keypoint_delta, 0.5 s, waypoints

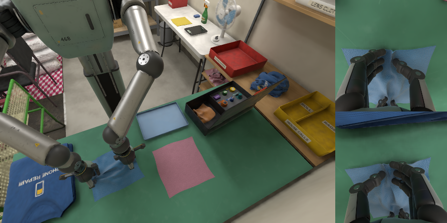R -367 804 184, -1 100 1, -40 -1 92, 17, tips 0 -22 142, 23 5 144, 0 13 144, -23 7 144. L -192 801 259, 0 100 1, 39 1 -92, 17, tips 0 12 146, 23 -20 147, 0 -23 147, -23 -26 147. Base. Camera 820, 0 81 59, 100 0 0

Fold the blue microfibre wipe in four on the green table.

R498504502495499515509499485t500509499i500493499m500494500r500493499 L500504502493499517506499485t500492499i500502500m500501499r500500500 B500500500
